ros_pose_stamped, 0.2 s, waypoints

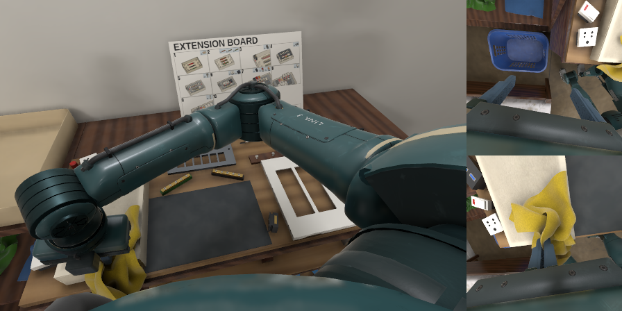R 355 64 88, 17 12 -98, -35 -92 -17, 3. L 398 310 164, -1 -1 -100, -50 -87 1, 110. Base. Head -34 46. Camera 97 -45 510, 58 -39 -72, -55 -83 0
right_pose: {position: {x: 0.3554, y: 0.0643, z: 0.0879}, orientation: {x: -0.978, y: 0.182, z: -0.072, w: 0.073}}
right_gripper: {position: 0.0028}
left_pose: {position: {x: 0.3982, y: 0.3101, z: 0.1642}, orientation: {x: 0.966, y: -0.259, z: -0.003, w: 0.004}}
left_gripper: {position: 0.1100}
base: {forward: 0.0000, left: 0.0000, turn_left: 0.000}
head: {pan: -0.588, tilt: 0.798}

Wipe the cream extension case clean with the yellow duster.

right_pose: {position: {x: 0.3554, y: 0.0643, z: 0.0859}, orientation: {x: -0.978, y: 0.182, z: -0.072, w: 0.074}}
right_gripper: {position: 0.0000}
left_pose: {position: {x: 0.3991, y: 0.3110, z: 0.1643}, orientation: {x: 0.966, y: -0.259, z: -0.003, w: 0.004}}
base: {forward: 0.0001, left: 0.0000, turn_left: 0.000}
